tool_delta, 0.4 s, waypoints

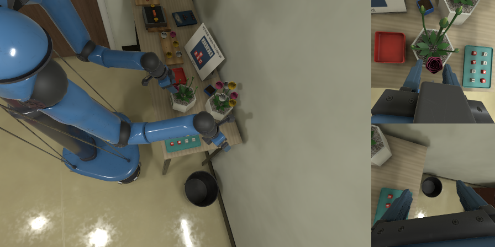R 263 824 268, 50 86 1, 54 -30 -79, 94. L 61 880 559, 49 87 7, 15 0 -99, 45. Base. Camera 1856, 13 92 38, 99 -14 0

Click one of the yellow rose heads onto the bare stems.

R500500500 L496433475500500499507 B500500500
